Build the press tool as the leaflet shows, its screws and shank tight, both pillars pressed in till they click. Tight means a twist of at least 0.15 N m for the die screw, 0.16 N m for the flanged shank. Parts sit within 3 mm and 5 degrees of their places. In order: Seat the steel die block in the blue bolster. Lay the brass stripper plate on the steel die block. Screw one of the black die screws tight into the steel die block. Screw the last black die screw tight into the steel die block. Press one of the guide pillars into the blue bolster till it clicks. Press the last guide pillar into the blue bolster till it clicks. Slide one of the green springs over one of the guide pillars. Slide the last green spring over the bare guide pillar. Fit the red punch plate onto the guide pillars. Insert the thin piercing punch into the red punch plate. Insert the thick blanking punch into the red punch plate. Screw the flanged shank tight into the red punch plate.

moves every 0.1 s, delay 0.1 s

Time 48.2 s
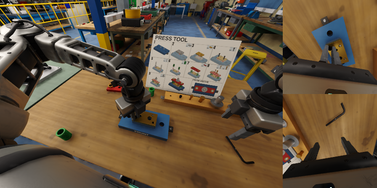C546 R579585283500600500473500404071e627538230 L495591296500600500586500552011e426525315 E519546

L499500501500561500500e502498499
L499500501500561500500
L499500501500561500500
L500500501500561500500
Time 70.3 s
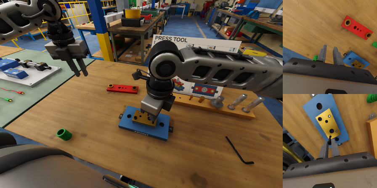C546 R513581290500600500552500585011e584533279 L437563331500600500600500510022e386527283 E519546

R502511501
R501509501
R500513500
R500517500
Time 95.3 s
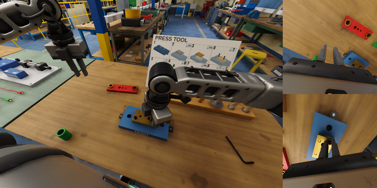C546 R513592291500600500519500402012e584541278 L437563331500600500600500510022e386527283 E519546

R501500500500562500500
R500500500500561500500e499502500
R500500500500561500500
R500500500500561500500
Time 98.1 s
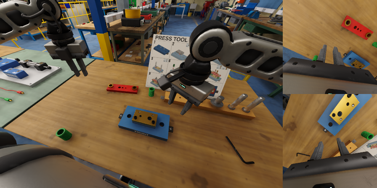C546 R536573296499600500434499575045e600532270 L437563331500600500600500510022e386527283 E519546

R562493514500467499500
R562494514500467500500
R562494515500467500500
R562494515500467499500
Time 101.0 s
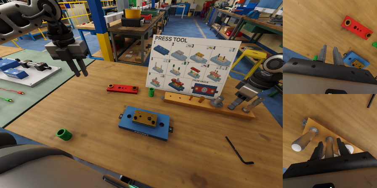C546 R611595314500600500413500451045e622541243 L437563331500600500600500510022e386527283 E519546

hold
hold
R500500500500500500460
R500500500500500500460
R500500500500500500460
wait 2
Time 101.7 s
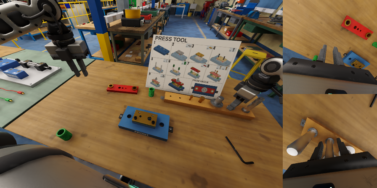C546 R611596314500600500413500451045e622542243 L437563331500600500600500510022e386527283 E519546

R500500500500500500460
hold
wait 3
R500485500
R499469500e501485501
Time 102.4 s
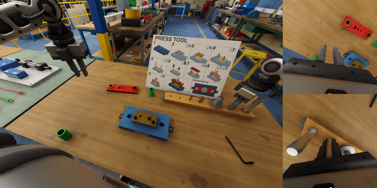C546 R611596314500600500413500451019e622542243 L437563331500600500600500510022e386527283 E519546

R493451500500499500500e500477504
R483444499500497500500
R466451497500494500500
R451464495500491500500
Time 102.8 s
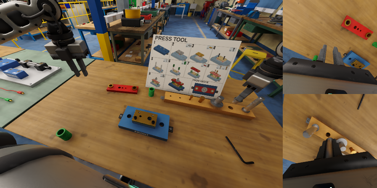C546 R608578314500600500414500449019e622534244 L437563331500600500600500510022e386527283 E519546

R441480495499489500500
R436490495499489500500
R435496495500489500500e486496521
R435496494500488501500
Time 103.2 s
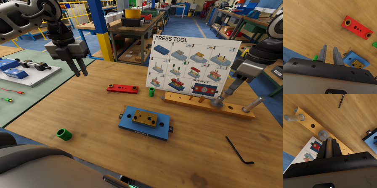C546 R584568312501600500422500437019e618530250 L437563331500600500600500510022e386527283 E519546

R435496494500488501500
R435496494500488501500e474487528
R435496494500488500500e470482528
R435496494500488500500e466488529
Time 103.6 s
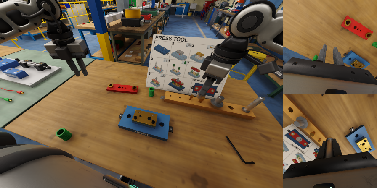C546 R553567309500600500436500423019e605525265 L437563331500600500600500510022e386527283 E519546

R435496495500489501500e460493530
R436496495500489501500e458494527
R435496495500488500500e453494525
R435497494500488500500e450495522
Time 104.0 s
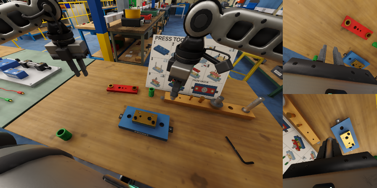C546 R529566306500600500448500414019e592523274 L437563331500600500600500510022e386527283 E519546

R435499494500488501500e448495518
R437504494500489501500
R445520495501490500500
R455536497501492500500
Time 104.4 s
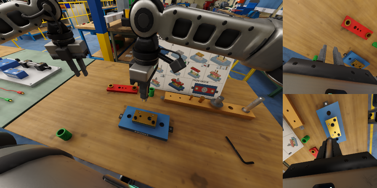C546 R498567303500600499466500406019e564523283 L437563331500600500600500510022e386527283 E519546

R472544499500495501500
R486543499500497501500
R496532500
R500519500
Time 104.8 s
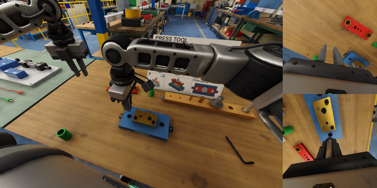C546 R487583302500600500473500404019e557530284 L437563331500600500600500510022e386527283 E519546

R501509500
R501503501
R501501500
hold
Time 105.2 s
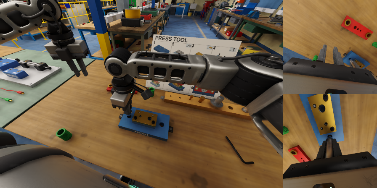C546 R487588302500600500473500404019e557533284 L437563331500600500600500510022e386527283 E519546

R500500500
hold
hold
hold
R500505499
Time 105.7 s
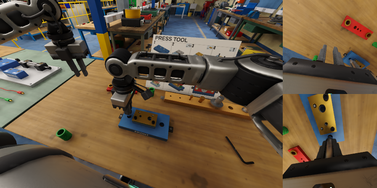C546 R487589303500600500473500404019e557533284 L437563331500600500600500510022e386527283 E519546

R500510499
R500511499
R500508500
R500510500e500502500
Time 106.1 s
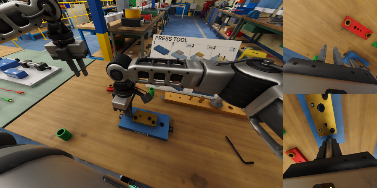C546 R487593302500600500473500404019e557535284 L437563331500600500600500510022e386527283 E519546

R500514500e499504500
R500514500e499505500
R500512500 Le500497499
R500513500
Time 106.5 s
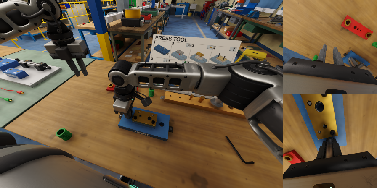C546 R487596303500600500473500404019e557536284 L437562331500600500600500510022e386527283 E519546

R500516500
R500517500
R500516500
R500511500
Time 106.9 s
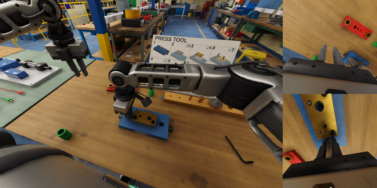C546 R487597303499600500473500404019e557537285 L437563331500600500600500510022e386526283 E519546

R500505500
R500501500
R500497500
hold
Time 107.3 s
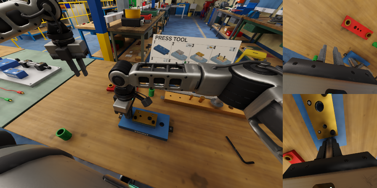C546 R487597302499600500473500404019e557537284 L437563331500600500600500510022e386526283 E519546

hold
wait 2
R500497500500500500513
hold
hold
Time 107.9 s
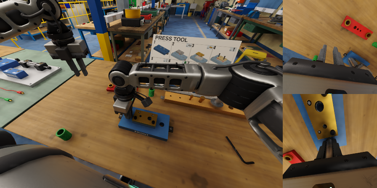C546 R487597302499600500473500404021e557537284 L437563331500600500600500510022e386526283 E519546

hold
R500499500
R500487500
R500472500
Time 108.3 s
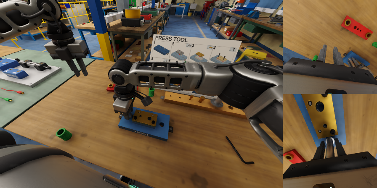C546 R487595302499600500473500404032e557536284 L437563331500600500600500510022e386526283 E519546

R500455500
R501443500
R503437500
R508438500499500499513e502464495
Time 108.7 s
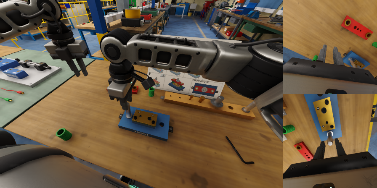C546 R488571302499600500473500404032e558525284 L437563331500600500600500510022e386526283 E519546

R521444501e514458491
R534453502500500500500e528466489
R549470503e543484489
R559487503e551493487
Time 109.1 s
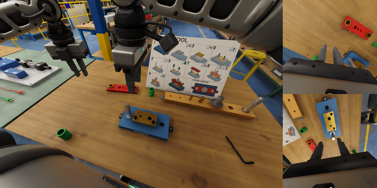C546 R498552303499600500473500404045e563512281 L437563331500600500600500510022e386526283 E519546

R563499503e554494482
R564504503e553500479
R564505503e549507478
R564506503e546511476
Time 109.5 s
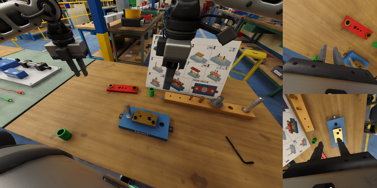C546 R529552305499600500473500404045e591512271 L437563331500600500600500510022e386526283 E519546

R564506503e542512474
R564505503e538511472
R563505503e534511471
R563505503e530509470
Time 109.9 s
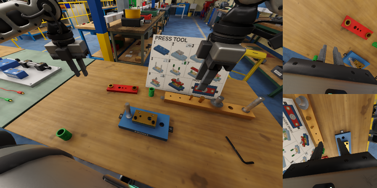C546 R553554306499600500473500404045e605516262 L437563331500600500600500510022e386526283 E519546

R564505504
R564504504
R564505503
R563505503
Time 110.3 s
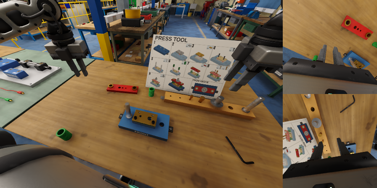C546 R584556308499600500473500404045e618521248 L437563331500600500600500510022e386526283 E519546

R563505503
R563506503e508501485
R563510503
R560514503
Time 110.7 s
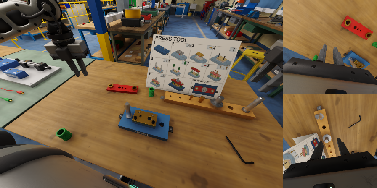C546 R607558309499600500473499404045e622522242 L437563331500600500600500510022e386526283 E519546

R547523503
R531529503
R515525502
R505516501
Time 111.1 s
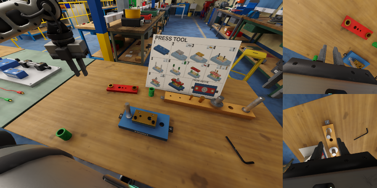C546 R625569310499600500473499404045e623527239 L437563331500600500600500510022e386526283 E519546

R500509500
R500504500
R500502501
hold
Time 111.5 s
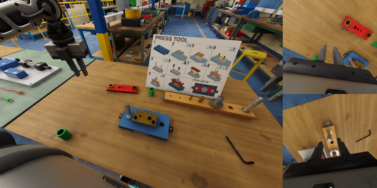C546 R626572310500600500473500404045e624528239 L437563331500600500600500510022e386526283 E519546

hold
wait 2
R500510500
R500522500
R500533500
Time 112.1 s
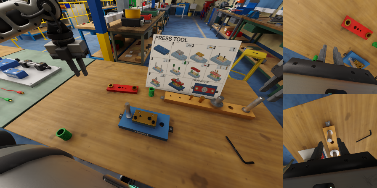C546 R626573310500600500473500404045e624529239 L437563331500600500600500510022e386526283 E519546

R500539501e500511497
R500539501
R500534500
R500524500
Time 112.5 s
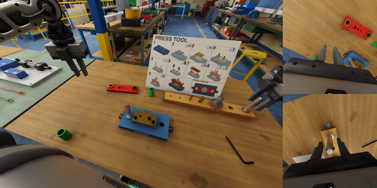C546 R626591310500600500473500404045e624535238 L437563331500600500600500510022e386526283 E519546

R500514500
R500506500
hold
hold
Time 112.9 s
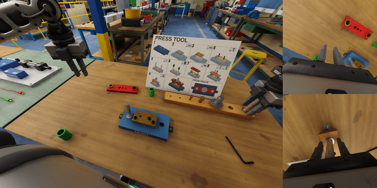C546 R626596310500600500473500404045e624537238 L437563331500600500600500510022e386526283 E519546

R500499500500500500460
R500499500500500500460
R500500500500500500466
hold
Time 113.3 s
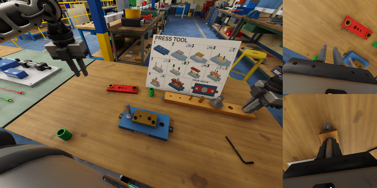C546 R626596310500600500473500404019e624537238 L437563331500600500600500510022e386526283 E519546

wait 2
R500486500
R497471500
R480463497
R460466493
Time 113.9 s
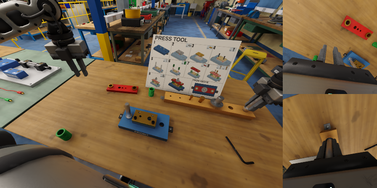C546 R625591310500600500473500404019e624535238 L437563331500600500600500510022e386526283 E519546

R446478491e500490499
R439490490500500500500
R435498489
R434499489 L499500498500499500534
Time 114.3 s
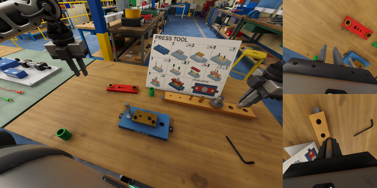C546 R601580306501600500473501404019e624531238 L437562331500600500600500510022e386526283 E519546

R434500489 L496505487497497499500
R434500489e488497524 L493511474494494499500
R434500489e484496529 L489516458491490498500
R435499489e481496531 L486520447488488498500
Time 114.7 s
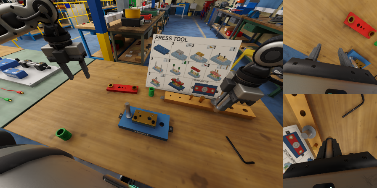C546 R577581302500600500473500404019e621531245 L436565325501600496599500514056e384528279 E519546

R435499489 L485522441487487497500
R436500489 L485523441486486496500
R436500489 L486524442487486495500
R438502489 L487526444487487495500e492509441
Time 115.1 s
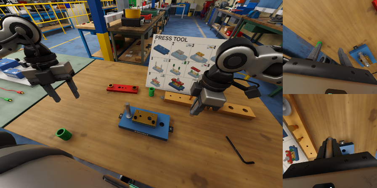C546 R546581296500600500473500404019e607530263 L429575298509597477594499535056e376539256 E519546

R446508490 L490526454490490496500e496496447
R457513493 L493525467493493497500e499489460
R474514496 L496520482496496498500e501491479
R489512498 L498513493
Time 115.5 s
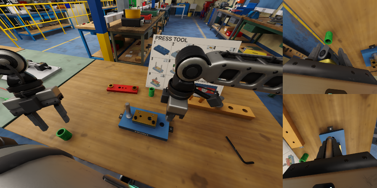C546 R525585293500600500473500404019e594532274 L425586281519592467588500548056e376537238 E519546

R497507500 L499507499
R500504500 L500504500
L500502500
L500501500
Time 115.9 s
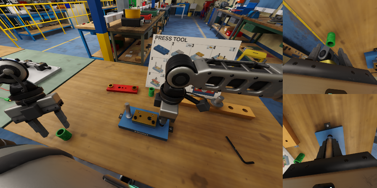C546 R523588292500600500473500404019e593533274 L425589280519592466588500548056e376537238 E519546

R500499500
hold
hold
R500505500
R500510499
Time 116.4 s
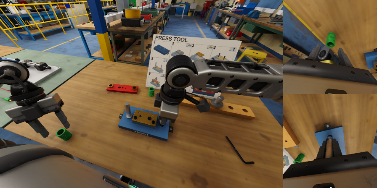C546 R523589292500600500473500404019e593533274 L425589280519592466588500548056e376537238 E519546

R500511499
R500509500
R500511500
R500513500
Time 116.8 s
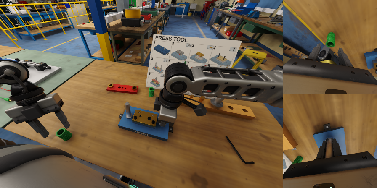C546 R523594292500600500473500404019e593536274 L425589280519592466588500548056e376537238 E519546

R500513500
R500511500
R500514500
R500517500
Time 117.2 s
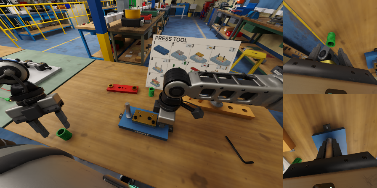C546 R523597293500600500473500404019e593538274 L425589280519592466588499548056e376537238 E519546

R500517500499500500500
R500516500
R500511500
R500505499
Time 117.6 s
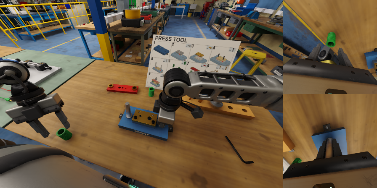C546 R523597293499600500473500404019e593539274 L425589280519592466588499548056e376537238 E519546

R500501500
R500497500e499495501
Re499493501
R500496500
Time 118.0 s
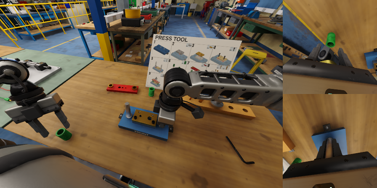C546 R523597292499600500473500404019e593537274 L425589280519592466588500548056e376537238 E519546

hold
hold
L500511499500499500500
L501522498
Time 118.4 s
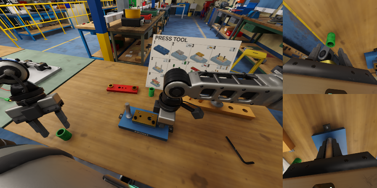C546 R523597292499600500473500404019e593537274 L425590280519592466587500548056e376537238 E519546

L500522498
L500515499500500501500
L500508500
hold
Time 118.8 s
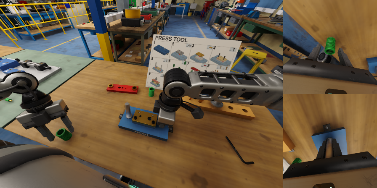C546 R523597292500600500473500404019e593537274 L425598279519592466587501549056e376536238 E519546

hold
L500500500500500500460
L500500500500500500460
L500500500500500500460
